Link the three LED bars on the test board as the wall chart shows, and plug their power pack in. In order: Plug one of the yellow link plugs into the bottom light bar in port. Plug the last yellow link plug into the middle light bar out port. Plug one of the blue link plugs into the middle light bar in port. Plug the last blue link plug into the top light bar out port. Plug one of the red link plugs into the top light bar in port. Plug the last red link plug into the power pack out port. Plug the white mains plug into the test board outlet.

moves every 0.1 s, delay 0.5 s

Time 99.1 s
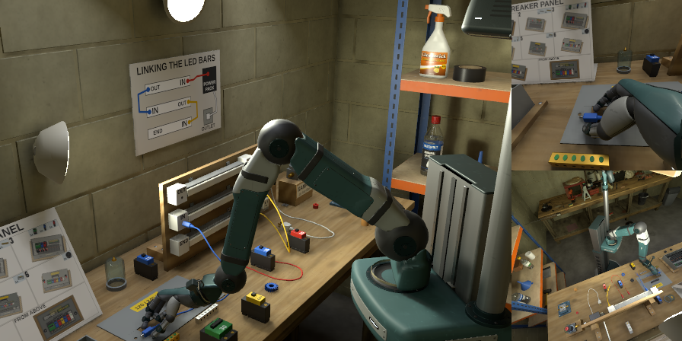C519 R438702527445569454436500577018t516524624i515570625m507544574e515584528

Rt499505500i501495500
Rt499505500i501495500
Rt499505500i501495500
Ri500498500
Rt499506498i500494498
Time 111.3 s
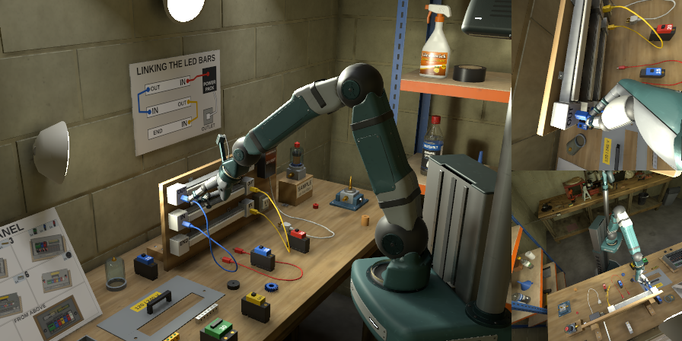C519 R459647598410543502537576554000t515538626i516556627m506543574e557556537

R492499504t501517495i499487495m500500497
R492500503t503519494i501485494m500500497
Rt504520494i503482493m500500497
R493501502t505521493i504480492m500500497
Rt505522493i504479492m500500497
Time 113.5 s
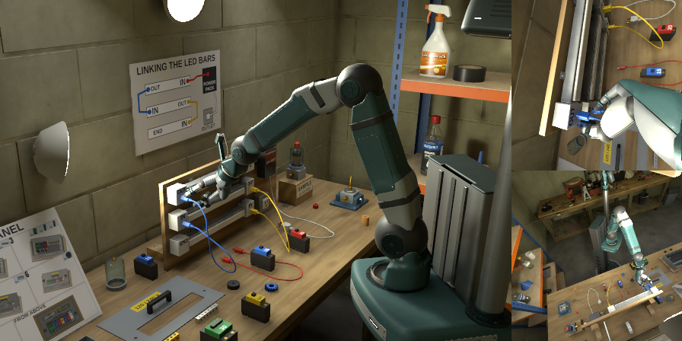C519 R458647599410543502537576554021t515522624i515572625m506543572e557556538

R537487505504500499500t500499500i500501500
R541501514510496497500
R538523525517490494500
R533540533521486491500
R532545536523486490500
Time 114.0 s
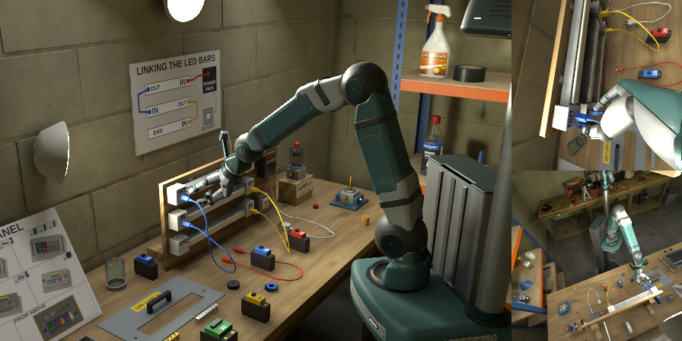C519 R462644599410543503538576553021t515521624i515572625m506543574e559555536

R533545536524486489500
R534544535524487487500
R532545534523488486500
R530546533522489485500
R524546528519490486500
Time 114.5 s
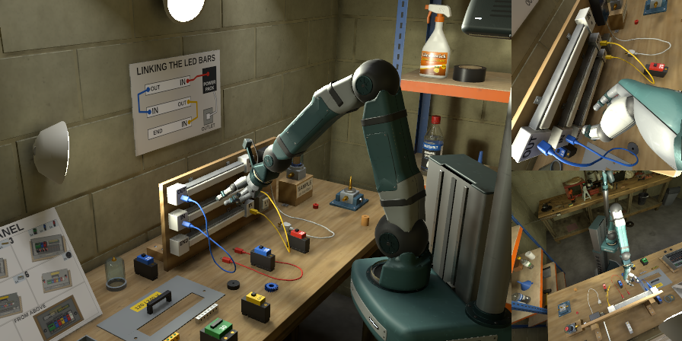C519 R481653609414551502534555576022t515521624i515573625m506543574e565553536

R515544521513493489500
R507539513508496494500
R501530507504498497500
R499519503502499499500
R500508501
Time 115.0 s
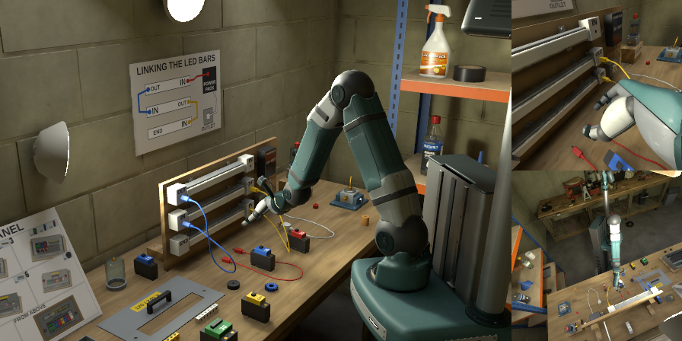C519 R497677626427568508522512597022t515521624i515573625m506543574e557562556

hold
hold
hold
hold
hold
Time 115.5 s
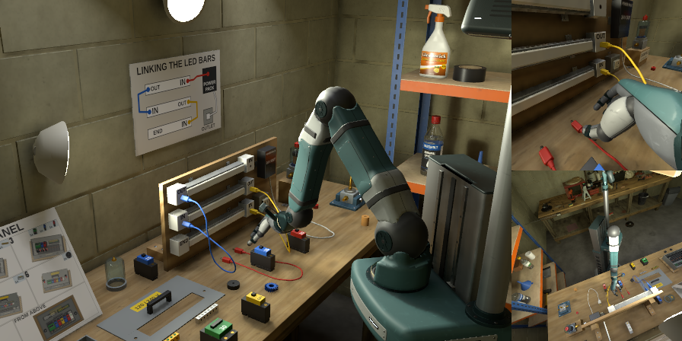C519 R499693631433573511516500599022t515521624i515573625m506543574e550574570

hold
R494506500500499500500
R488513501500498500500
R485517502500498500500
R484517502500498500500
R486515501500498500500
R489512501500498500500
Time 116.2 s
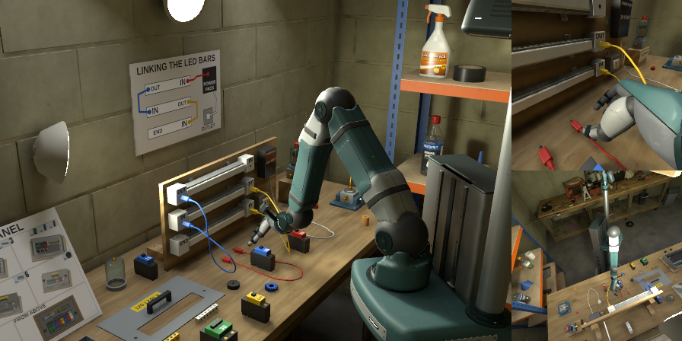C519 R499694631433573511516500599022t515521624i515573625m506543574e550575571

R493507501
hold
hold
Rt499504500i500496500
hold
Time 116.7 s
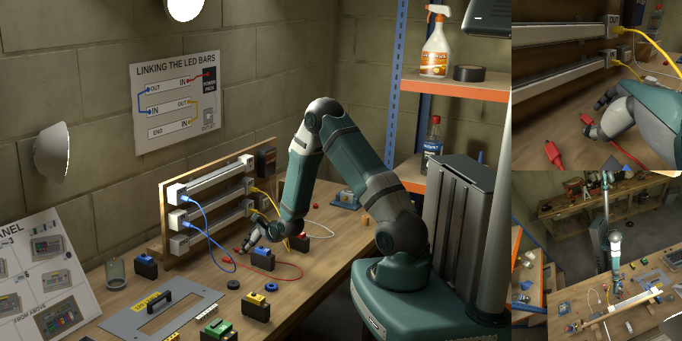C519 R492702632432573508512500599022t515521624i515573625m506543574e544582575

R499502499t499505500i500496500
Rt499504500i500495500
R501502500t499504500
Rt499504500i500495500
Rt499504500i500495500
Rt498505500i499494500
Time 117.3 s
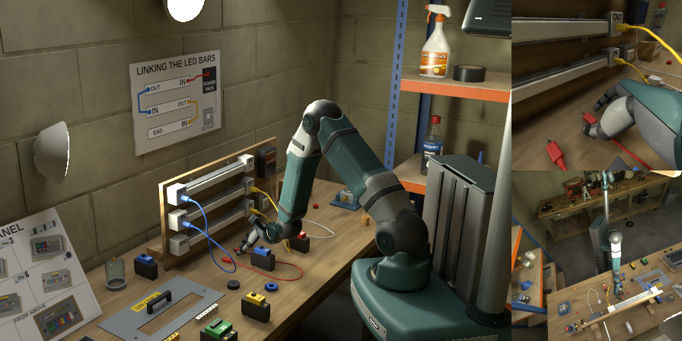C519 R491703632432573508511500599019t516523624i515571625m506543574e543584575

Rt499505500i500494500
R500502499t499505500i500492500
Rt499505499i500492499
Rt499505500i501491499
Rt499504499i500493498
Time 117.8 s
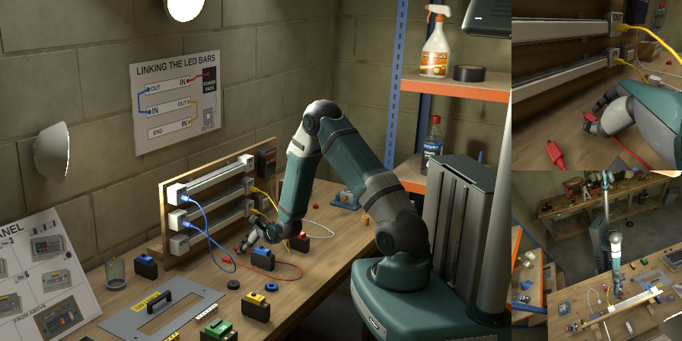C519 R491703632432573508511500599012t517528625i516567626m506543574e543584575

Rt500510497i502487496m500500498
Rt501516494i503482493m500500497
Rt501517494i503482493m500500497
Rt501518494i503481493m500500497
Rt500517494m500500497
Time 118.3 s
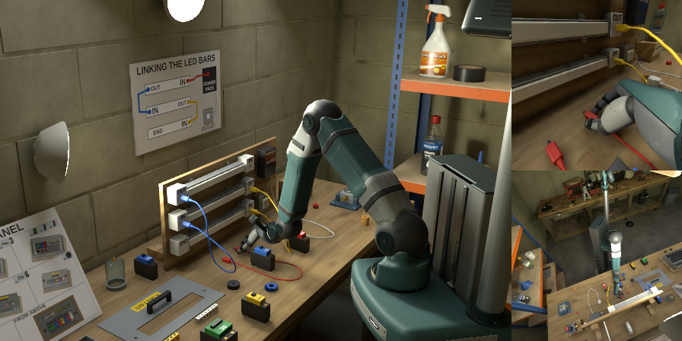C519 R491702632432573508511500599004t516533625i516561627m506543574e543584575

Ri502482493m500500497
hold
Rm500500497
R501500500
R503492500t502516494m500500497
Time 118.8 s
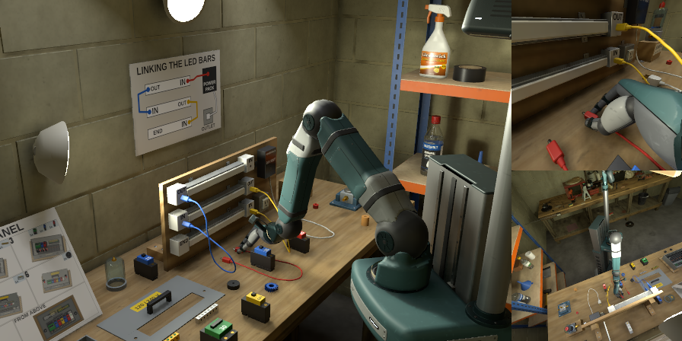C519 R491703632432573508511500599001t517535624i517559626m506543570e543584575

R505481499500501500500
R509469496499501500500t502512496i502487495m500501498
R512462493498502500500t502508498i502491497
R516460490496503499500m500501499
R518459486494504499500
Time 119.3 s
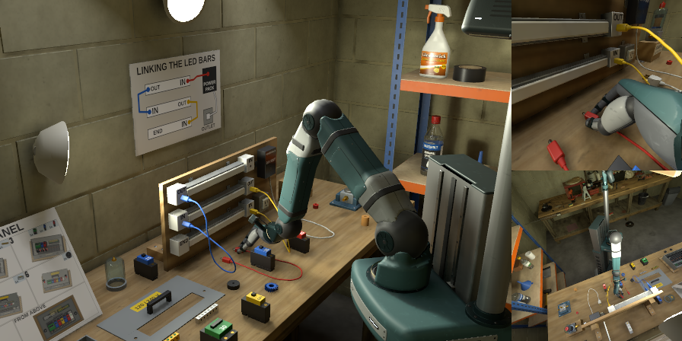C519 R491702632432573508511500599001t515535624i516559626m507544566e543583575

R520458484493504499500i501490497
R521458484493505499500t502511497i501488496
R521457484492505499500t502513496i501487495
R521456483492505499500t502514496i502485495
R522454482492505499500t503516495i503484494
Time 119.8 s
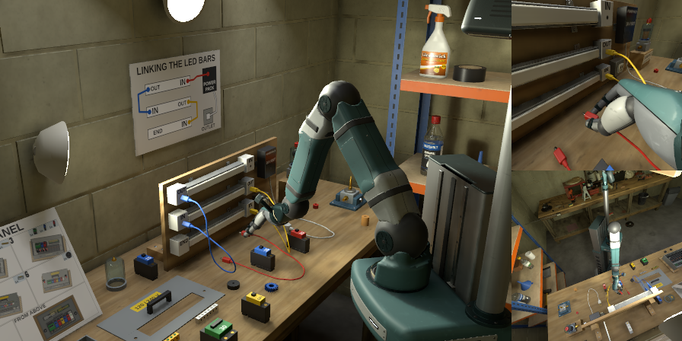C519 R497685629433574507515504599003t515534624i516559626m507545563e551570565

R521453483493506500500t503517494i503482494
R516450484494505501500i503482493
R509447485496504501500
R500445487498502503500
R491446490501500505500
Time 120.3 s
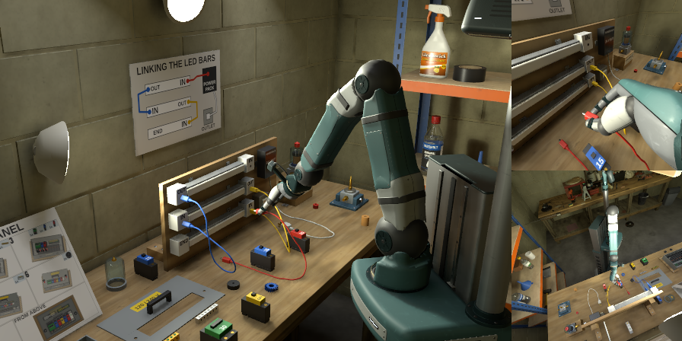C519 R508662620434575503524517596002t515535624i516559626m507545563e568554543

R480448494504498506500
R471452497506496508500t502512497i502487496
R465457500508495509500t502507498i501491498m500500499
R462460502509495510500t502509497i501490497
R461461503510495511500t503511497i502488496
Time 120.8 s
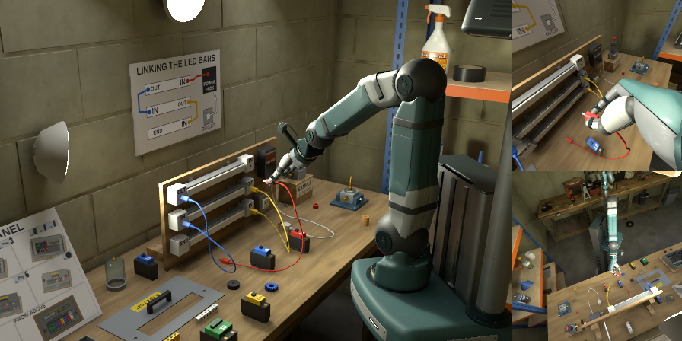C519 R513635612431573503530524592002t515535624i516559626m507545563e584550518

R462461504510495511500t502512496i502486495
R465462506510496511500t503514495i503485494
R468463508510497512500t503516495i503484494
R471464510510498511500t503517494i503482493
R474464513510498511500
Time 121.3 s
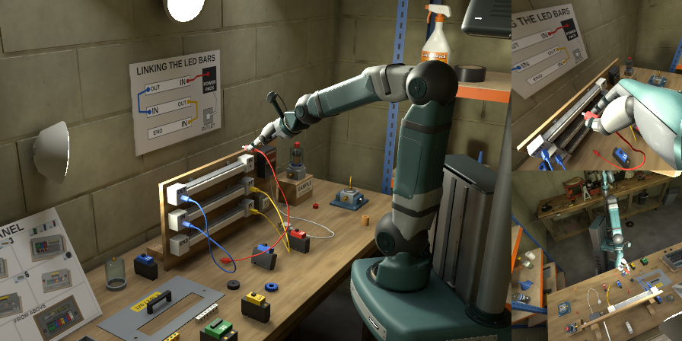C519 R497610612421561507520516597002t516535624i516559626m507545562e588550514

R477466516510499510500
R481468518509500509500
R489473521507501507500
R499479523504503504500
R506487521502504502500t502515495i503485495
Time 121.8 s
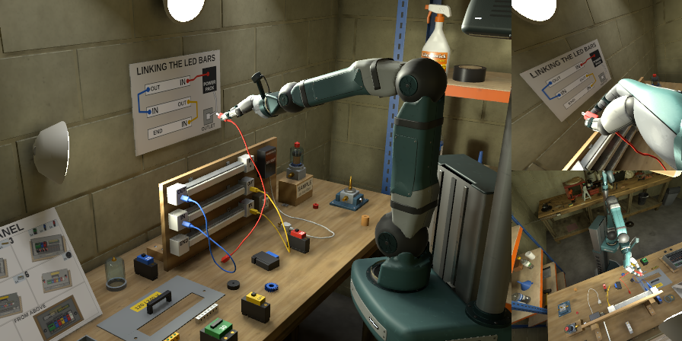C519 R480590617410543511512501599002t516535624i516558626m507545562e584550519

R510494517501504501500t502509497i502490497
R511500513t501508498i501492497
R510504510500503500500
R510509509500503500500i501491497m500500501
R509513508
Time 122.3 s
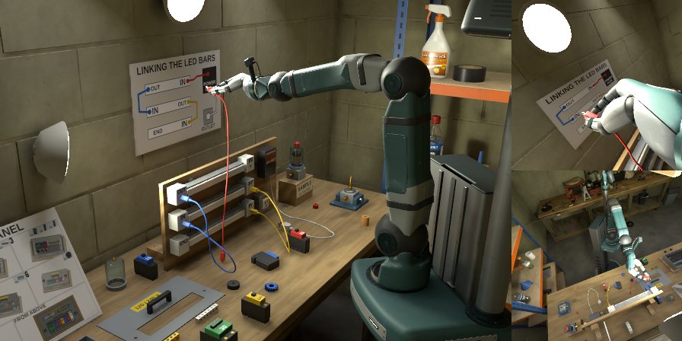C519 R474575628406531518515490598002t516535624i516559626m507545562e577550526

R507515508500502500500
R506516508500502500500
R504510505
hold
hold
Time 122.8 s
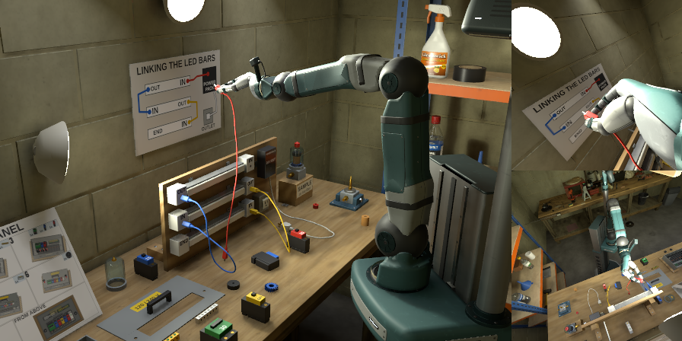C519 R478577633407530522520490597003t516534624i516559626m507545563e577550527

R500500500
hold
R501503502499500499500
R506511505498501498500
R511520510498502496500
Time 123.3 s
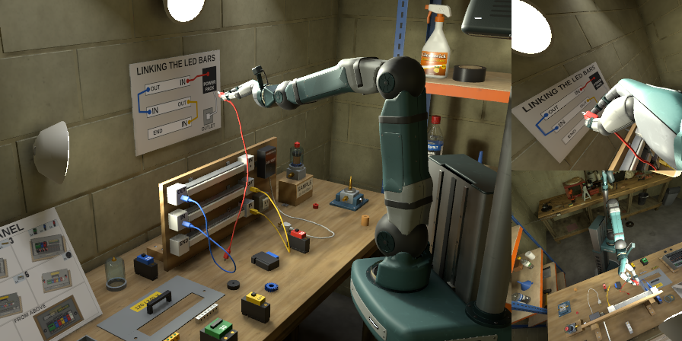C519 R480582636408530524522490597003t516534624i516559626m507545563e576551528

R515528514497503495500
R518533516496504494500
R520536517495504493500
R522538516494504492500i501490497
R524540516494504492500i501491498
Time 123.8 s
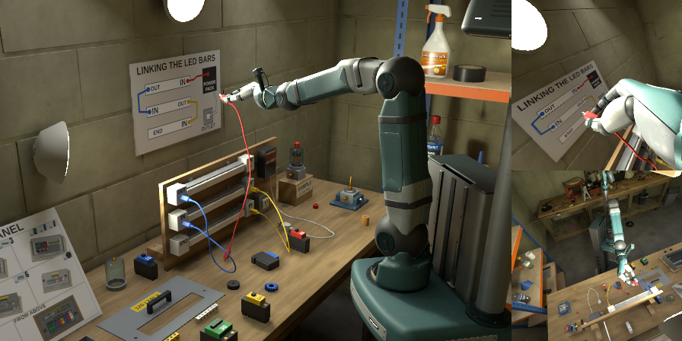C519 R482585637409532525523491597003t516534624i516559626m507545563e576551529

R525541516494504492500t502510497i502489497
R525542516493504492500t502509497i502490497
R526542517492504491500t502510497i502488496
R527542518492504491500t502512496i502486495
R526542519491504491500t502514496i502485495
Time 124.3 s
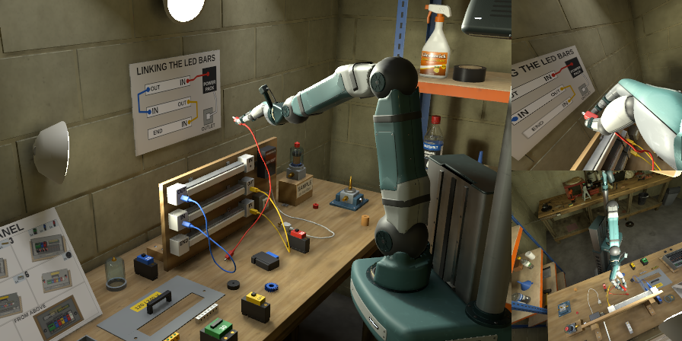C519 R492604645415545527529496596003t516534624i516559626m507545563e574551533

R524541520491503492500i502486495
R518538521492502492500t501512496i502488496
R506533522494501494500t501508497i501491497m500500499
R494526521496499496500
R488518517t501508498
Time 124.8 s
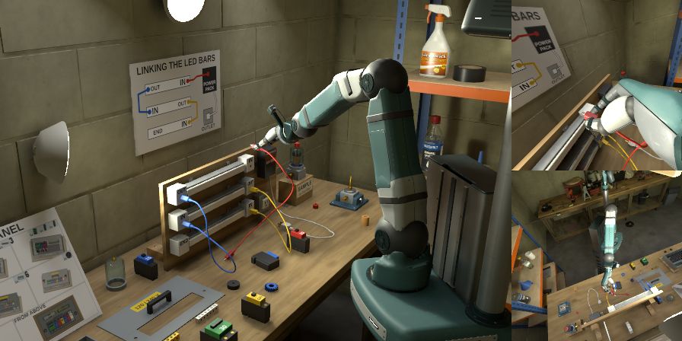C519 R505627654425561526535504593002t517535624i516559626m507545563e571554542

R489510511500499500500
R495503505m500500501
R499500501500500500500
hold
hold
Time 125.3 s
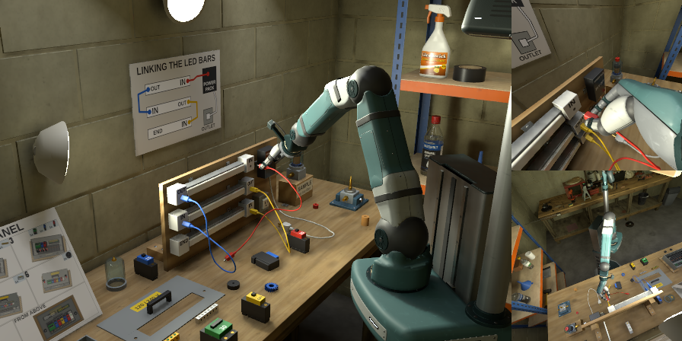C519 R509645664433571519537511592003t516534624i516559626m507545562e566560556

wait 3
R499499501499500500500
R498499501498501501500
R498500501498501501500
R499500501498501501500
R499499501498501501500
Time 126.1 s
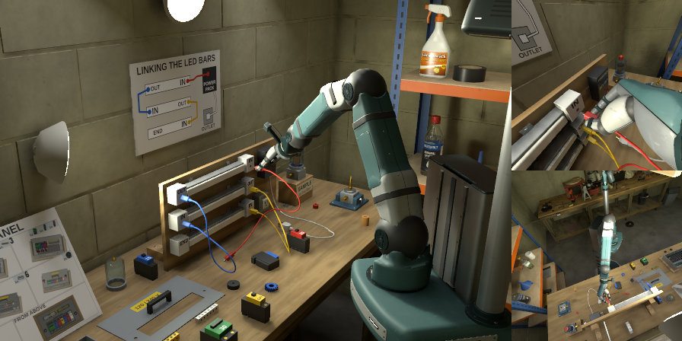C519 R506646666432571519537511592003t516534624i516559626m507545563e564562560

R498499502498501501500
R498500502498501501500
R498500501497501501500
R497500502
R494499504
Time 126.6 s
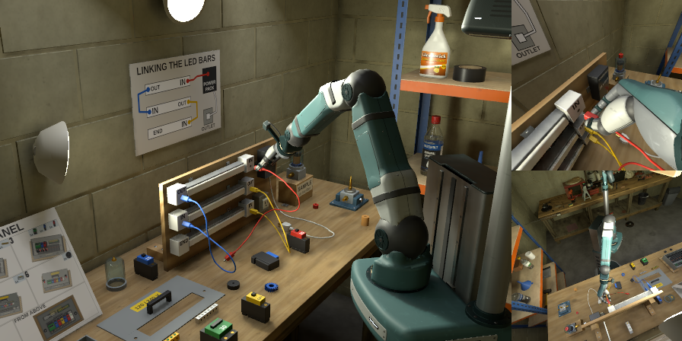C519 R506646667432571518538514591003t516534624i516559626m507545563e564562561

R493500504499500501500
R493500504
Rt501510497
R496500502t502511496i502489496
R496501501t502513496i502487496
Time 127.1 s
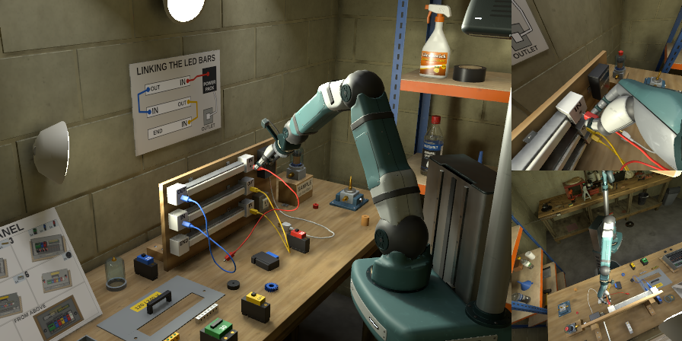C519 R504646668431571516540518590003t516534624i516559626m507545563e563563562

Rt503514495i503485495
Rt503515495i503483494
Rt503517494i503481493
R497500500
hold
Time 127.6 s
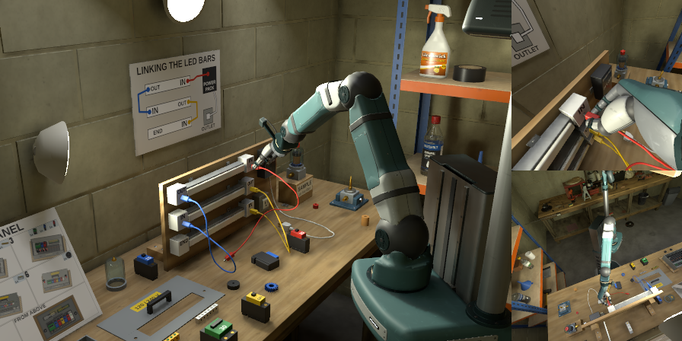C519 R503646669431571516540519590002t515535624i516559626m507545563e562564563

hold
hold
Rt504519493i504479492
Rt504524491i505474489
R495500500t504524490i505473488
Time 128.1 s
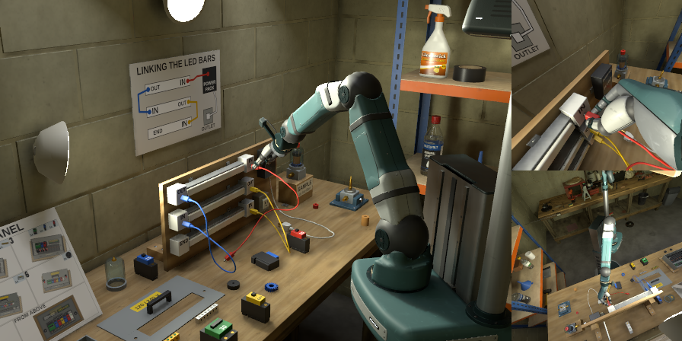C519 R503646669431570516540519590002t515536624i516559626m507545563e562564563

R494500501
R494500501500499500500t504524490
R493500502
R491500502
R490501502
hold
R491501502t503523490i505472487
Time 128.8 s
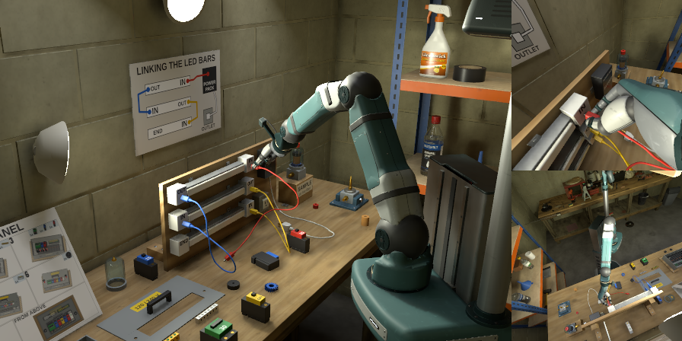C519 R502646669431570516540519590001t516536624i516559626m507545563e562564563

hold
hold
hold
R495501501t504520492i504476490
R498500500500500500500t501509498i501490497
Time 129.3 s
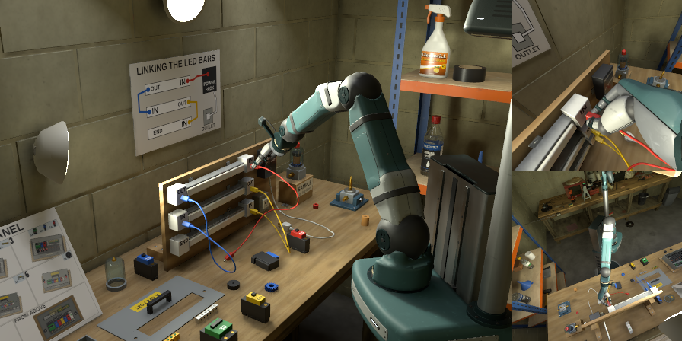C519 R502646670431571515540520590001t515536624i516559626m507545563e562565564

Rt500499500i500501500
R498500500t500498500i500503500
R498501500500501501500t500496500i500504500
R500501499499502501500
R502501498498502502500
